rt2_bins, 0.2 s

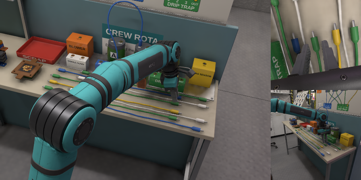R 841 -142 50, 7 -29 -95, -98 -22 0, 23. Camera -41 -331 860, 69 29 -67, 45 -89 7

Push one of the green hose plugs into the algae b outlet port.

0 128 128 122 128 128 128 201
